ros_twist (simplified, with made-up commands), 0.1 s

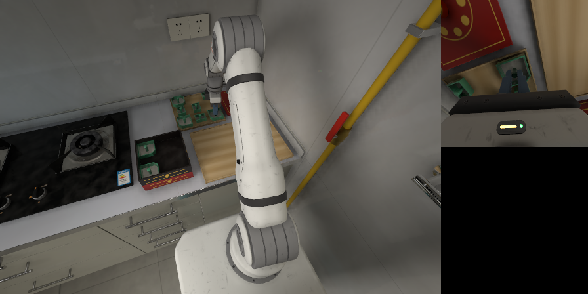R 662 -77 42, 1 0 -100, -97 26 -1, 12. Base. Camera -6 126 688, 57 -19 -80, -32 -95 0

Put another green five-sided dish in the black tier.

twist: {linear: {x: -0.004, y: 0.002, z: 0.013}, angular: {x: 0.00, y: 0.00, z: 0.00}}
gripper: {position: 0.007}
cmd_vel: {linear: {x: 0.000, y: 0.000}, angular: {z: 0.00}}
